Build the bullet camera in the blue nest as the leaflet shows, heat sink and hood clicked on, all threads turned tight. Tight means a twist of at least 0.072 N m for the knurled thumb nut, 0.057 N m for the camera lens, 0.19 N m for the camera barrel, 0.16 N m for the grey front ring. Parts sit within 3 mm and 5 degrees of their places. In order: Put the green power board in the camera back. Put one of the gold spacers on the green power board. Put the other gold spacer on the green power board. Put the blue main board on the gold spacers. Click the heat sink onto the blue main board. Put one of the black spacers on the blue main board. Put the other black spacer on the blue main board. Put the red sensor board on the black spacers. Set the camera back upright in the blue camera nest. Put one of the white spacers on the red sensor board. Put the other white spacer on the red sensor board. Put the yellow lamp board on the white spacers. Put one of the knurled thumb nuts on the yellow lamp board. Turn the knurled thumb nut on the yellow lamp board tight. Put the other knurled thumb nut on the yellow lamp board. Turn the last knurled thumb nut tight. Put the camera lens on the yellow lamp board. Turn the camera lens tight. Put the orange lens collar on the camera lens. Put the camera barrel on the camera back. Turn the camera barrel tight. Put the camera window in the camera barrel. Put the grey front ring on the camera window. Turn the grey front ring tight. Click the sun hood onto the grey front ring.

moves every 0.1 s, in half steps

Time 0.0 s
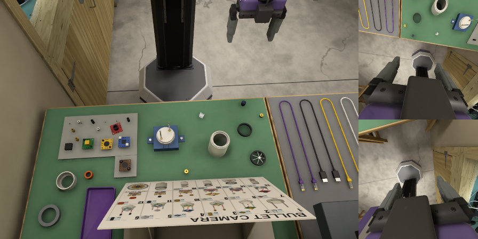C562 R438632421500600499400500497094e372596469 L543625373500600500400500498094e577578449

hold
R502502500502500500500
R508508496506498498500
R515522485516496495500e519480485
R525538473524494493500e533464476
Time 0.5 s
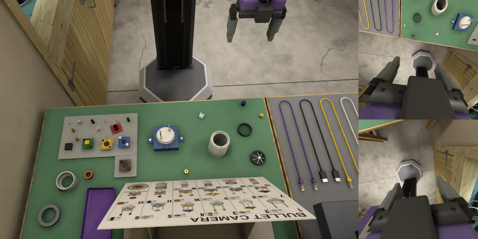C562 R439633420501600503400501496094e373595468 L543624373500600500400500498094e577578449

R528554456532494490500e550448467
R525568437531496486500e566440459
R511580413525500487500e580436454
R490586390513506487500e590436455
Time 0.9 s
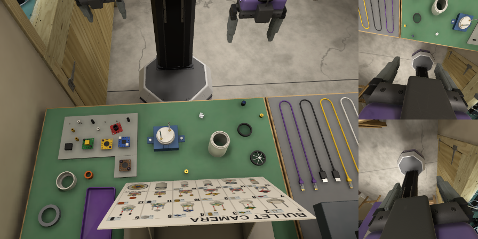C562 R443643411507598520400508494094e383586462 L543625373500600500400500498094e577577449

R461584372498508494500e598440459
R433570361484510501500e600446465
R411550360472508509500e597454471
R399526369465504516500e587462479
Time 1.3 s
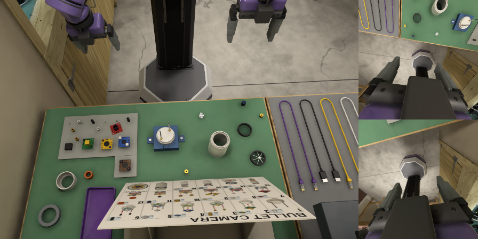C562 R437654393510598520401510498094e398577455 L543625373500600500400500498094e577578449

R404506389465500518500e571470486
R424494418471498516500e552478493
R451490450481498511500e532486498
hold
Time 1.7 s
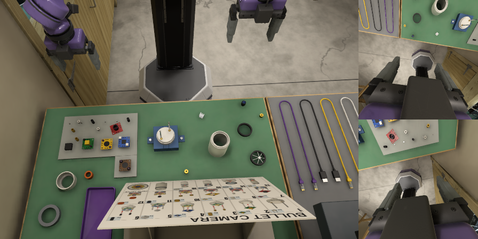C562 R423656376502600503400502498094e408573453 L543625373500600500400500498094e577577449

hold
hold
hold
L500498500
R500490500e500490500 L500490500e500490500
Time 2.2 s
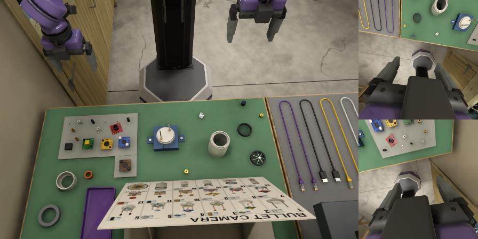C562 R421655375500600500400500498094e409573453 L543625373500600500400500498094e577578449

R500474500e500474500 L500474500e500474500
R500454500e500456500 L500454502e500456500
R500438502e502446502 L500438502e498444500
R500434502e502442502 L500434502e496442500
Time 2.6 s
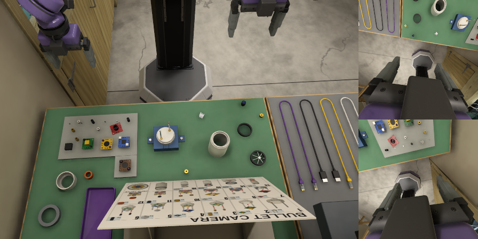C562 R421649375500600500400500497094e409567453 L543619373500600500400500498094e577572449

R500436502e502442502 L500436500e496442500
R500444500e500444500 L500444500e500444500
R500458500e498448496 L500458500e504448500
L500476500
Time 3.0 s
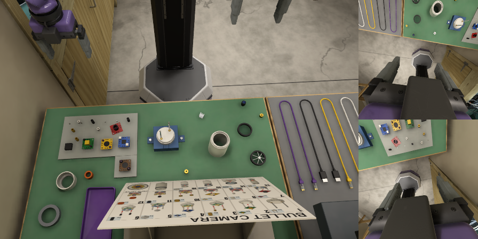C562 R421640375500600500400500498094e409558453 L543609373500600500400500498094e577563449

hold
R500498500
hold
hold
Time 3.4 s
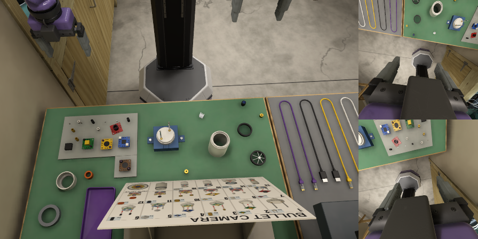C562 R421639375500600500400500498094e409556453 L543608373500600500400500498094e577561449

hold
hold
B500500507
B500500522
R502500500 L502500500 B500500542
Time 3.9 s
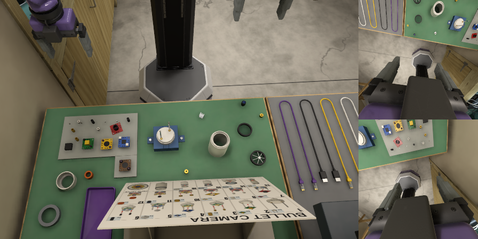C562 R424639373500600500400500495094e410556451 L546608374500600500400500495094e578561451

R506498500 L508500502 B500500556
R510498499 B500500562
B500500558
B500500547
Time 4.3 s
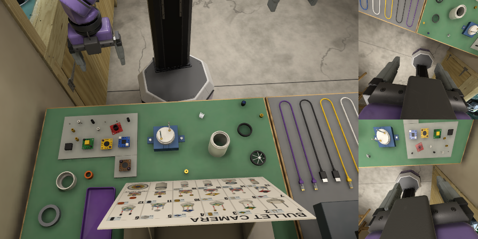C562 R446638364500600500402500481094e421556438 L567608383500600500402500481094e587561467

B500500530
R492500500 L492498498 B502500511
R492500500 L492500496 B510500500
B524500497
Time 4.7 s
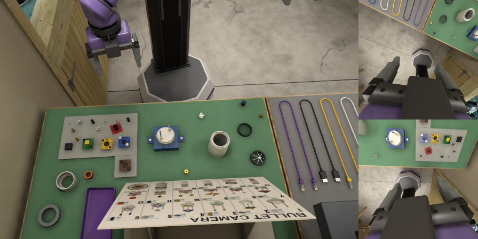C562 R457638361500600500404500474094e426556433 L576607389500600500404500474094e590561470

B538500499
R503506488 B549500500
B558500500
B563500500
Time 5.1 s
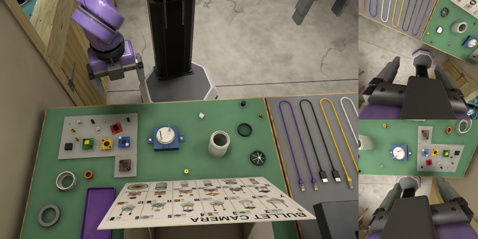C562 R462638342500600500404500474094e430556415 L580608369500600500403500474094e595561452

B564500499
L498498502 B562500499
B556500500
B547500500
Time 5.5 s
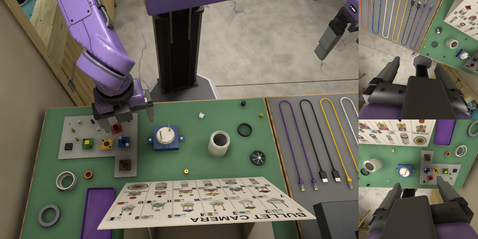C562 R468639317500600500403500474094e437556390 L587608344500600500403500474094e601561427

B535500500
B522500500
B509500498
B501500486
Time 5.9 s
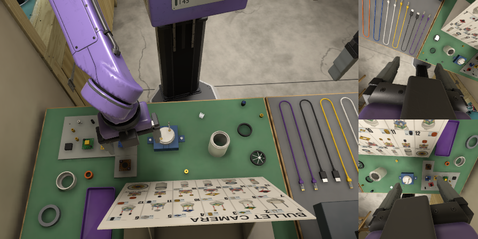C562 R471639306500600500403500474094e440556380 L590608333500600500403500474094e604561416

B499500468
L496498502 B499500450
R494504496 L494500494 B500500442
R494504496 B500500443
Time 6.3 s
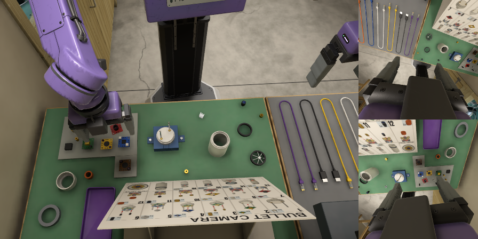C562 R453638313500600500401500486094e431556390 L574608326500600500401500486094e598561406

R496500500500502500500 B500500453
B500500470
R506496504
R510498499 L508500502
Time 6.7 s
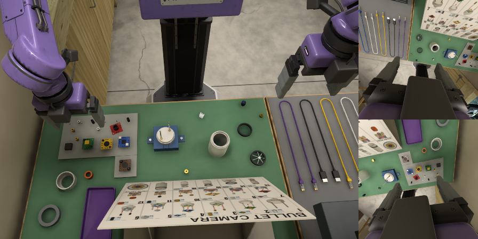C562 R438638320500600500400500497094e424556398 L560607320500600500400500496094e592561397

hold
hold
R498500500500498500500
hold
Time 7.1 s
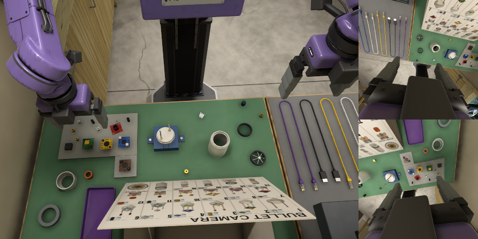C562 R439639319500600500400500496094e425556397 L561608320500600500400500495094e593561397

hold
hold
hold
hold
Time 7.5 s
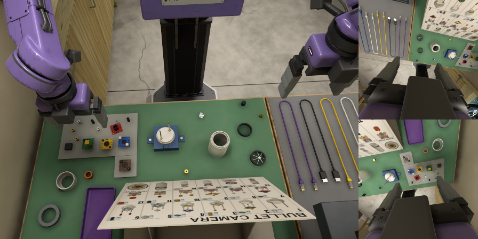C562 R439638319500600500400500495094e425556397 L561608320500600500400500495094e593561397

hold
R490526507500500500460 L505520514500504500500
R481556513500500500460 L514546529500510500500
R467598522500500500463 L527580549500518500500
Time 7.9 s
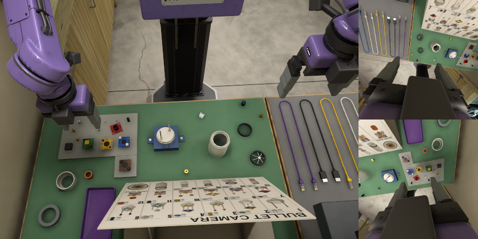C562 R438642319500600500400500495054e424557397 L562610321500600500400500497094e595561398

R459626528 L533602564500524500500e584518538
R452644533 L536618574500528500500e594530539
R450650535 L536626578500530500500e594540539
R450648533 L536628580500530500500e588546537
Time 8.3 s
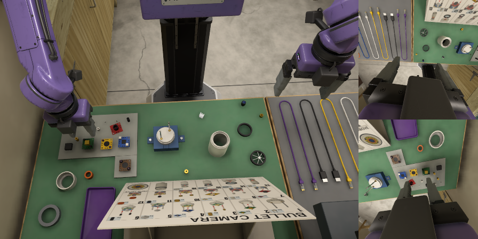C562 R431663324500600500400500495042e420562393 L567628332500600500401500511094e609565405

R452640533 L536628580500530500500e580550536
R459616526 L536622576502530500500e574554534
R469588522 L534614570502528500500e564554529
R483552513 L527592559502522500500
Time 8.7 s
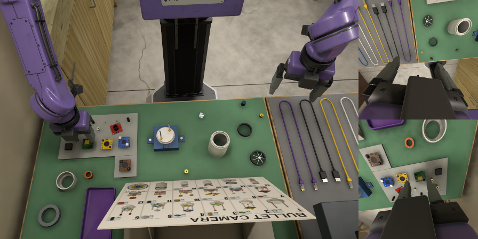C562 R424683328500600500400500495042e416569388 L573648344500600500404500528094e622573410

L520570545500516500500
L511542527
hold
L502506506
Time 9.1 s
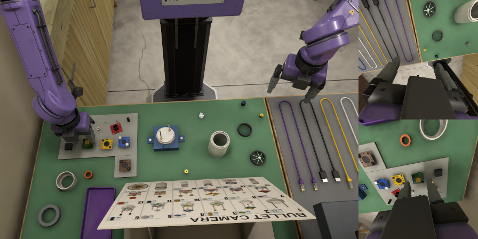C562 R423687329500600500400500495042e415571387 L576657350500600500406500534094e626577413

hold
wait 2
L500500500
R500506500
R500520500
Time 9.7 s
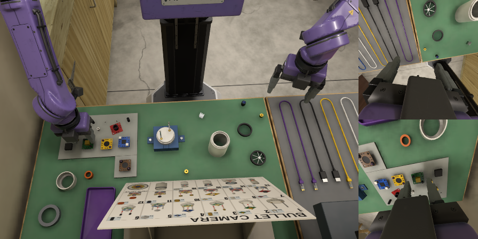C562 R423687329500600500400500495042e415571387 L576658350500600500406500534094e626578413

R500532500
R500542498
R500538498
R502530500
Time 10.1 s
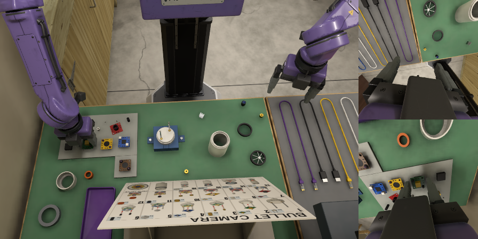C562 R423692329500600500400500495042e416574384 L576658350500600500406500534094e626578413

R500518500
R500508500500500500500
hold
hold
hold
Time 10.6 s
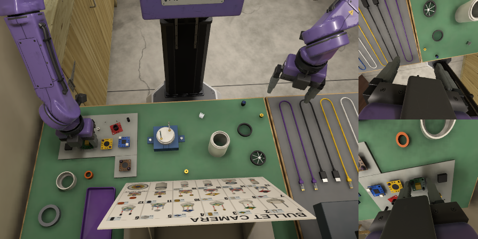C562 R423695329500600500400500495042e416575383 L576658350500600500406500534094e626578413

R500500502500500500490
hold
hold
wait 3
R500490500
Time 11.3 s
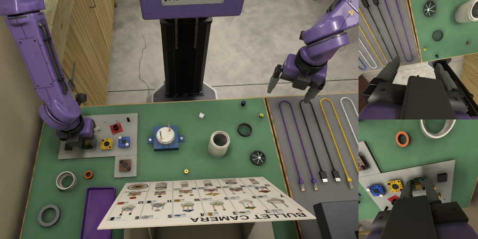C562 R423695329500600500400500495035e416575383 L576658350500600500406500534094e626578413

R502480500
R510464499
R524452501
R556448505e523464515
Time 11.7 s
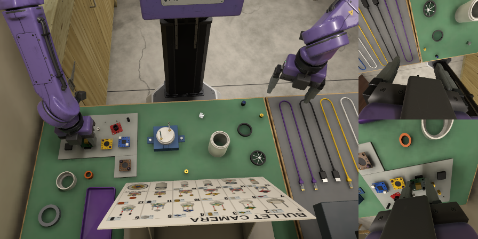C562 R424691329500600500400500495035e417572385 L576658350500600500406500534094e626577413

R591446507e543460510
R625446508e562458505
R645446508
R655444510
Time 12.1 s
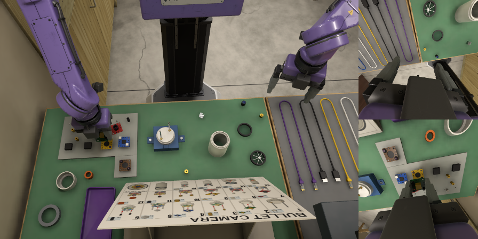C562 R438682330500600500400500495035e425566386 L576658350500600500406500534094e626577413

R657444512
R657444512
R657446512
R647460510e574488504
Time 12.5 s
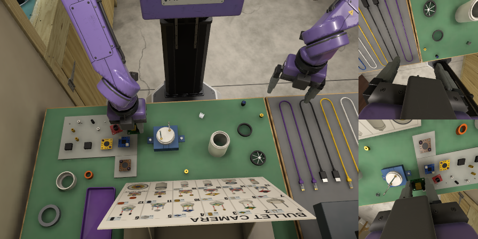C562 R463673332499600500400499495035e440560387 L576658350500600500406500534094e626577413

R631478509
R597498509
R564510505
R534512502
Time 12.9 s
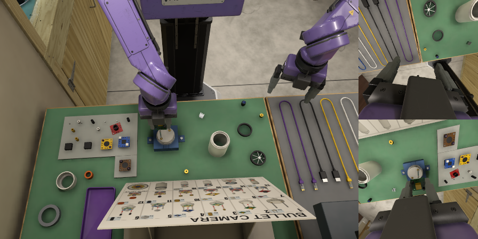C562 R484670333499600500400499495035e450560387 L576658350500600500406500534094e626577413

hold
hold
hold
hold
R498502500
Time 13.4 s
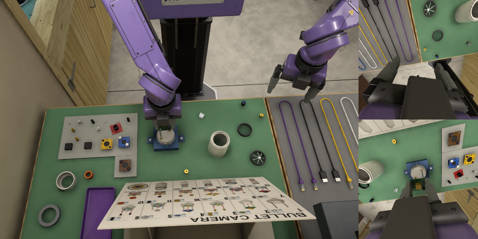C562 R486671333500600500400500495035e451561386 L576658350500600500406500534094e626577413

R498506500500498498500
R498510500
R498512500498498498500
R498510500
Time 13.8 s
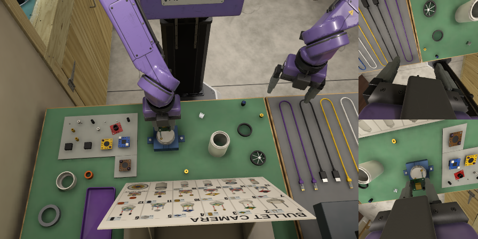C562 R486672333501600500400501494035e451562385 L576658350500600500406500534094e626577413

R500510500
R500510500
R500512500
R500510498
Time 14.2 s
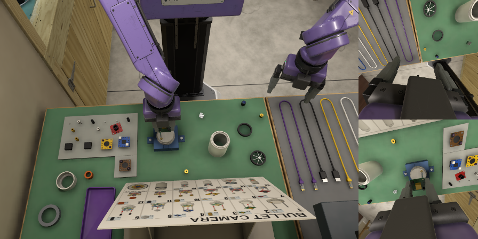C562 R486674333501600499400501494035e451562385 L576658350500600500406500534094e626577413

R502506500
R502504502
R500502504
hold
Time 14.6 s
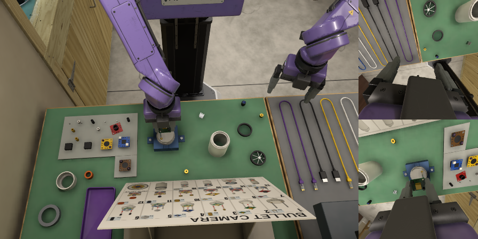C562 R486675333501600499400501494035e452562385 L576658350500600500406500534094e626577413

R496502500
hold
R498502498
R500504498
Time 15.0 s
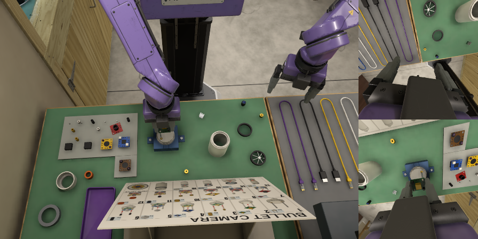C562 R486675333501600499400501494035e452563384 L576658350500600500406500534094e626577413

R502508500
R502512502
R500514502
R500514500
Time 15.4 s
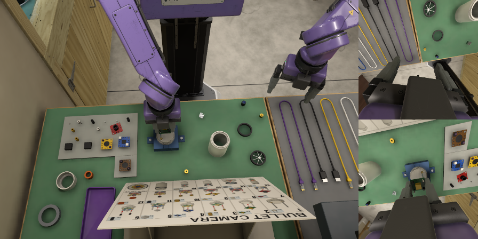C562 R486677333501600499400501494035e452563384 L576658350500600500406500534094e626577413

R500514500
R500514500
R500514500
R498514500
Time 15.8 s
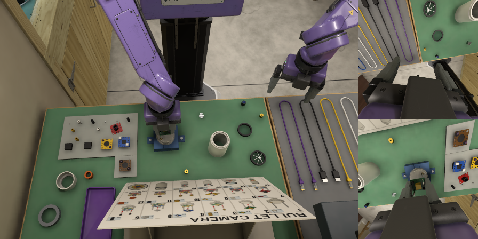C562 R486679333501600499400501494035e453565383 L576658350500600500406500534094e626577413

R500514500
R500514500
R500514500
R500514500
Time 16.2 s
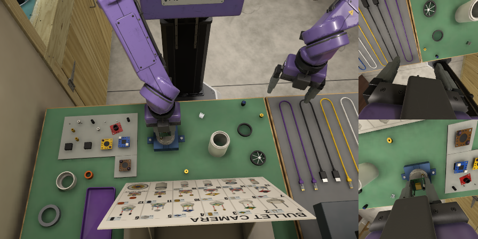C562 R486682333501600499400501494035e453566382 L576658350500600500406500534094e626577413

R498514500
R500514500
R500514500
R500514500
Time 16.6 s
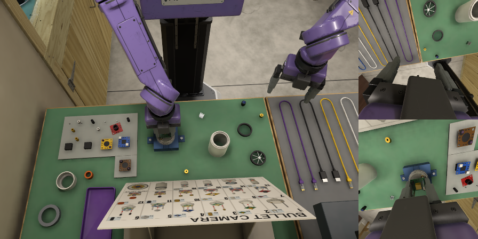C562 R486684333501600499400501494035e454567381 L576658350500600500406500534094e626577413

R500512500
R500512502
R500514502
R500512502
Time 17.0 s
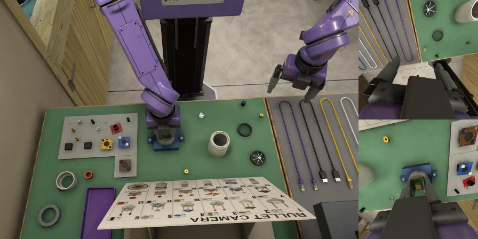C562 R486686333501600499400501494035e455568380 L576658350500600500406500534094e626577413

R500508500
hold
hold
hold
R500500500500500500507
